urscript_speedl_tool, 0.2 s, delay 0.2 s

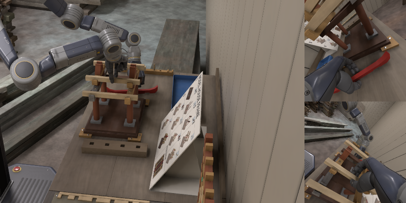R -130 794 1453, 0 100 0, 11 0 99, 9, tips 15 35 124, 24 59 125, 7 59 125, -10 40 61, -21 40 55. L -62 1008 1734, 0 100 0, -15 0 99, 27, tips 15 -26 124, 24 -68 126, 6 -68 125, -10 -40 62, -21 -39 58. Base. Camera 1026, 2 52 85, 100 -3 0

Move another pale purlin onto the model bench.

speedl(in_tool([0.004, -0.059, -0.093, 0.00, 0.00, 0.09]), a=5) # right
rq_move(255) # right
set_thumb([0.000, 0.000, 0.000]) # right
set_index([0.000, 0.000, 0.000]) # right
set_middle([0.000, 0.000, 0.000]) # right
set_ring([0.000, 0.000, 0.000]) # right
set_little([-0.001, 0.003, -0.006]) # right
speedl(in_tool([0.005, -0.004, -0.172, 0.00, 0.00, 0.09]), a=5) # left
rq_move(181) # left
set_thumb([0.000, 0.000, 0.000]) # left
set_index([0.000, 0.000, 0.000]) # left
set_middle([0.000, 0.000, 0.000]) # left
set_ring([0.000, 0.000, 0.006]) # left
set_little([0.000, 0.000, 0.000]) # left
set_base([0.000, 0.000, 0.00])
